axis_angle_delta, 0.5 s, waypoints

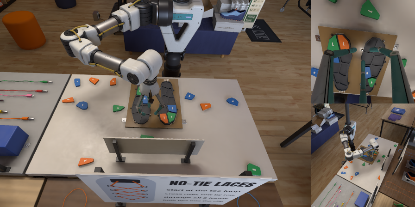R 484 -162 48, 0 1 -100, -42 -91 -1, 48, tips 0 -31 200, 26 16 200, -26 15 199. Base. Camera 992 -160 733, -63 3 -78, 1 100 3

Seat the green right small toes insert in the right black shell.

position: -3.9 -15.1 -0.8; rotation: -0.02 0.01 -1.00 26.2; gripper: 4.8; index: 0.0 0.0 -0.1; middle: 0.0 -0.1 0.0
base: 0.0 0.0 0.0
